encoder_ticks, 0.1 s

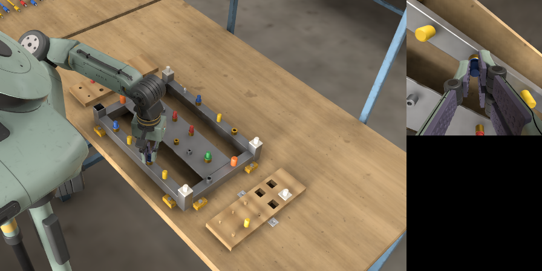R joints -64 110 61 141 -124 -92 -111, 478 -65 77, 1 0 -100, -49 87 0, 9. Torso joints 587. Base. Camera -139 -736 1146, 54 42 -73, 67 -74 6
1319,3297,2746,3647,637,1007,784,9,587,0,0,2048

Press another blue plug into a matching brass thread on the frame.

1320,3295,2754,3651,640,1011,783,0,585,0,0,2048
